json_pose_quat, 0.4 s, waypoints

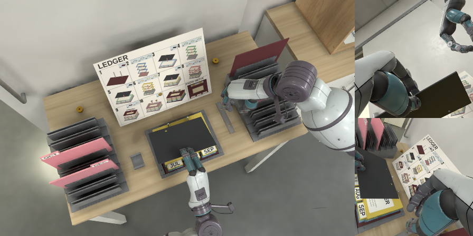R 834 -193 250, -1 -1 -100, 73 69 -1, 13, tips 21 41 153, 34 74 155, 9 74 154. L 760 8 175, 96 -1 -28, -28 -1 -96, 0, tips 22 -49 153, 30 -66 153, 8 -67 153. Base. Camera 539 124 1114, 35 -13 -93, -36 -93 -1
{"right": {"position": [0.834, -0.193, 0.250], "rotation": [0.003, -0.395, -0.919, 0.005], "gripper": 0.013, "thumb": [0.021, 0.041, 0.153], "index": [0.034, 0.074, 0.155], "middle": [0.009, 0.074, 0.154]}, "left": {"position": [0.760, 0.008, 0.175], "rotation": [0.418, -0.567, 0.566, -0.428], "gripper": 0.000, "thumb": [0.022, -0.049, 0.153], "index": [0.030, -0.066, 0.153], "middle": [0.008, -0.067, 0.153]}, "base": [0.000, 0.000, 0.000]}

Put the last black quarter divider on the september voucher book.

{"right": {"position": [0.834, -0.194, 0.250], "rotation": [0.002, -0.396, -0.918, 0.005], "middle": [0.009, 0.074, 0.155]}, "left": {"position": [0.740, -0.016, 0.135], "rotation": [0.481, -0.513, 0.514, -0.491], "thumb": [0.024, -0.073, 0.144], "index": [0.029, -0.050, 0.146], "middle": [0.007, -0.060, 0.149]}}
